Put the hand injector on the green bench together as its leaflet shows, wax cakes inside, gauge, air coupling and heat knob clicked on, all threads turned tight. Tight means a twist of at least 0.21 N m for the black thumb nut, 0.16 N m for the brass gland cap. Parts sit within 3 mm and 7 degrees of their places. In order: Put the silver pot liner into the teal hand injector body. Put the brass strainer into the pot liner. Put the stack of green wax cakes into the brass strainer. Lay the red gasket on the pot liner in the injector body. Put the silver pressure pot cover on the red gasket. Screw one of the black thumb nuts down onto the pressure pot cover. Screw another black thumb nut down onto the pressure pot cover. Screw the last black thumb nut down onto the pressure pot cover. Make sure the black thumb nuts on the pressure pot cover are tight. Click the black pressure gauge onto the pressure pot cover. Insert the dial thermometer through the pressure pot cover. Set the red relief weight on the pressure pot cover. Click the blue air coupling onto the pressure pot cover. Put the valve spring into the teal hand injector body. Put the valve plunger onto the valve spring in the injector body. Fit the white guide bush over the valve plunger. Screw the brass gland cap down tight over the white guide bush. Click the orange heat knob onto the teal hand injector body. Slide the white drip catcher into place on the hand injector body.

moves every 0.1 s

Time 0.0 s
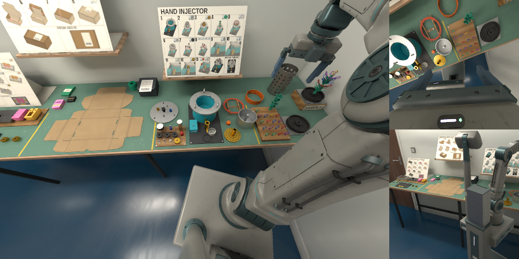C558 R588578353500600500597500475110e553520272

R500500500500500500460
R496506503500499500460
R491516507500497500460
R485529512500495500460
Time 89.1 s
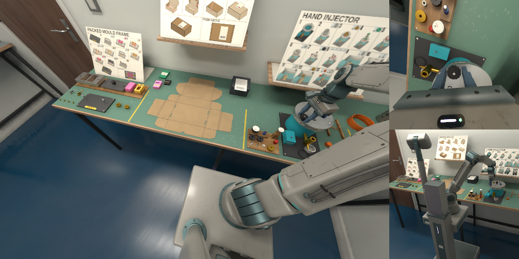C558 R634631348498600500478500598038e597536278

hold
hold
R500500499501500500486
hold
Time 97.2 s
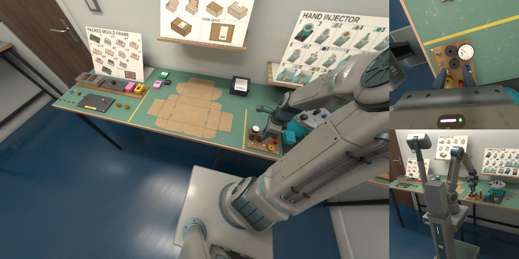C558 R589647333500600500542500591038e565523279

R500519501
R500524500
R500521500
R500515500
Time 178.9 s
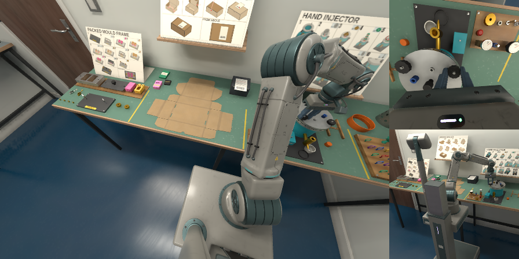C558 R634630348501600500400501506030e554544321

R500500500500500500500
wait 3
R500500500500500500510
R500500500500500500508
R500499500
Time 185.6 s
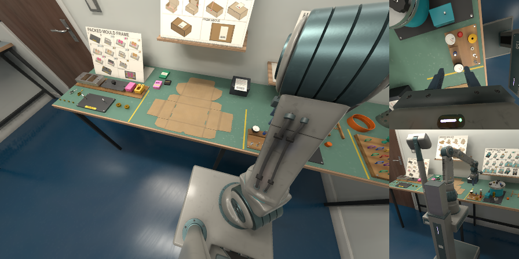C558 R590629344501600500463500407049e541524289

R465530502500482501500
R482533502499491500500
R494527500
R499516499
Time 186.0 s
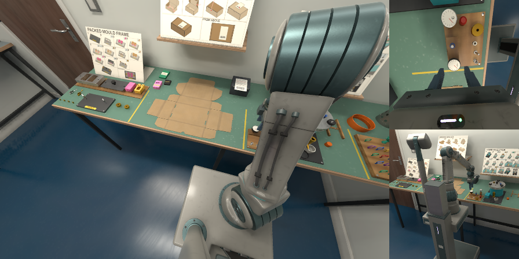C558 R583642344501600499475499403049e539526293

hold
hold
hold
hold
R501502501501494501500
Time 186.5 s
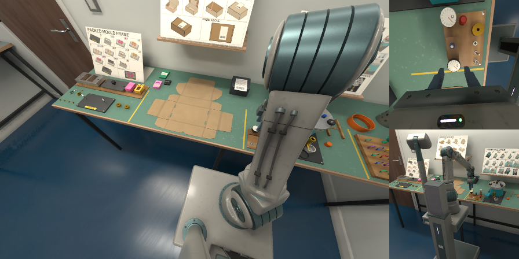C558 R583642344501600499475499403049e539526294

R501504501501487501500
R501505500500484500500
R500506500500485500500
R499510500500489500500
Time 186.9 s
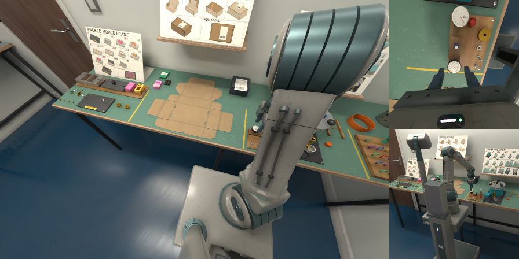C558 R583644344500600500495500400049e541526295

R500514500500494500500
R500516500500497500500
R500516500
R501512500
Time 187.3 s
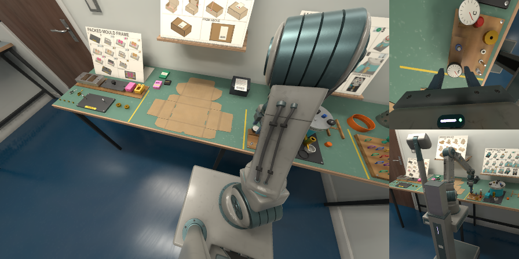C558 R583651344500600500501500400049e542528299

R500507500
hold
hold
R500500500500500500482
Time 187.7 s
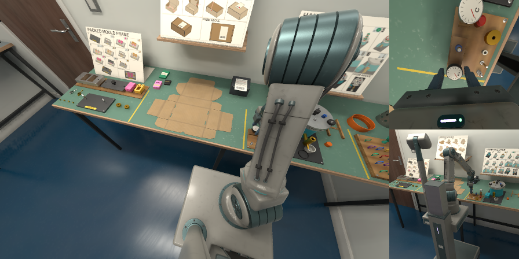C558 R583652344500600500501500400049e542529301

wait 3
R501499500500500500492
hold
hold
R500500500
hold
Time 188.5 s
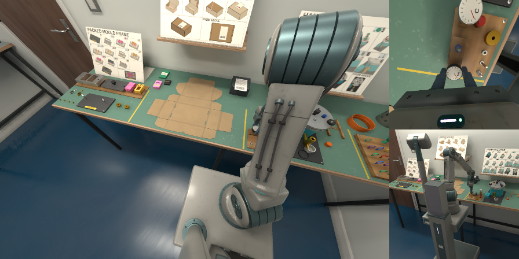C558 R583652344500600500501500400039e542529301

R500498500e496500500
R500488500
R501477501
R510471503
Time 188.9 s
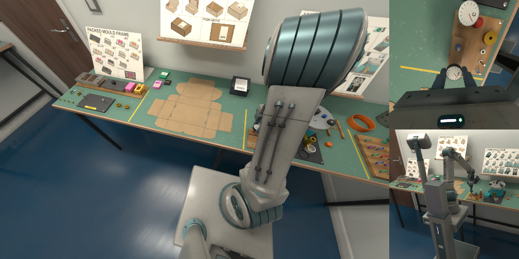C558 R584648344500600500501500400039e541528297

R521471506
R535473510
R545474512
R551476513
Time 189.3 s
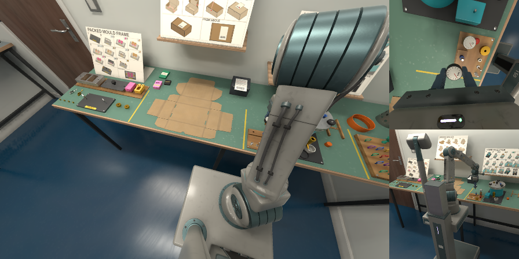C558 R597636348500600500501500400039e545527297

R552476514
R552476514
R552475514
R553475514
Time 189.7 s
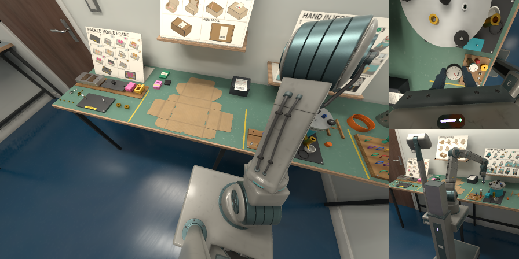C558 R619625354499600500501500400039e554532306

R552476514
R548479514
R543483512
R531491508
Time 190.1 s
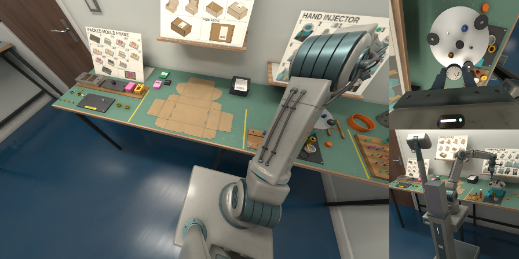C558 R640616360500600499501499400039e567540314

R519500505
R508502502
hold
hold
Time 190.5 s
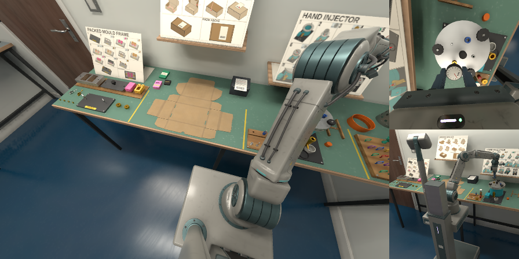C558 R645616361500600500501500400039e571543316

hold
R500501500
R500502500
R499504500
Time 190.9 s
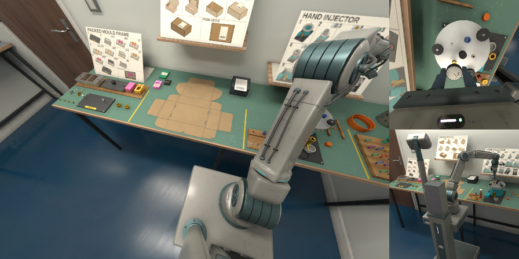C558 R645617361500600500501500400039e570543316

R499506500
R500506500
R500506500
R500506500e499503504
